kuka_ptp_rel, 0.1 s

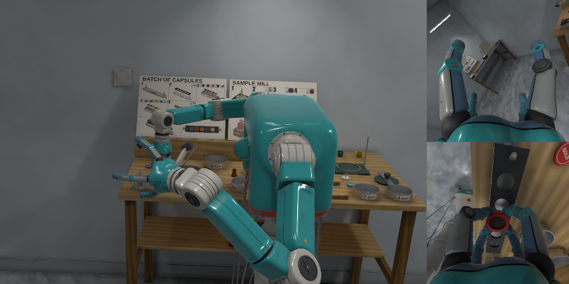R joints 43 64 -44 105 74 -91 172, 436 -348 84, 1 2 -100, -61 -79 -2, 25, tips 0 -20 122, 19 0 122, 0 19 122, -19 0 122. L joints 1 54 34 123 -72 56 -115, 417 376 385, 72 -69 -7, -69 -72 2, 126, tips 0 73 123, 73 0 123, 0 -73 123, -73 0 123. Torso joints 460. Base. Camera 258 1508 844, -1 -95 -32, -100 0 4

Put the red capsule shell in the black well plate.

R: PTP_REL {A1 -1.99, A2 -3.04, A3 4.36, A4 -0.92, A5 -2.79, A6 -3.28, A7 0.10}
R: GRIP(9.1)
R: SET_thumb({thumb_x 0.0, thumb_y -1.0, thumb_z 0.4})
R: SET_index({index_x 1.5, index_y 0.0, index_z 0.9})
R: SET_middle({middle_x 0.0, middle_y 1.6, middle_z 0.7})
R: SET_ring({ring_x -0.9, ring_y 0.0, ring_z 1.0})
L: PTP_REL {A1 0.02, A2 -0.01, A3 -0.04, A4 -0.08, A5 0.01, A6 0.02, A7 -0.06}
